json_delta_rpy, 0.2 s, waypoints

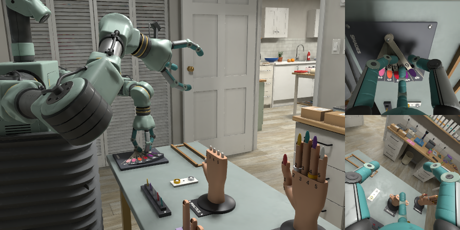R 510 -210 1150, 83 38 -40, 40 -92 -5, 103, tips 0 -63 147, 50 29 147, -50 29 147. L 413 135 802, 0 0 -100, 77 64 0, 25, tips 0 22 147, 16 -10 147, -16 -10 146. Base. Camera 295 -1040 1201, 20 96 -21, 98 -21 -3

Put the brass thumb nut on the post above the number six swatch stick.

{"right": {"position": {"x": 22.0, "y": -41.9, "z": -21.5}, "rotation": {"roll": 2.7, "pitch": 7.0, "yaw": -9.3}, "grip": 0.60, "thumb": {"thumb_x": 0.0, "thumb_y": 8.0, "thumb_z": 0.0}, "index": {"index_x": -10.0, "index_y": -6.0, "index_z": 0.0}, "middle": {"middle_x": 10.0, "middle_y": -6.0, "middle_z": 0.0}}, "left": {"position": {"x": 0.0, "y": -0.5, "z": 7.9}, "rotation": {"roll": -0.1, "pitch": -0.1, "yaw": -0.1}, "grip": 0.18, "thumb": {"thumb_x": 0.0, "thumb_y": -0.4, "thumb_z": 0.0}, "index": {"index_x": 1.2, "index_y": -0.4, "index_z": 0.1}, "middle": {"middle_x": -1.1, "middle_y": -1.0, "middle_z": 0.1}}, "base": {"forward": 0.1, "left": 0.0, "turn_left": 0.0}}
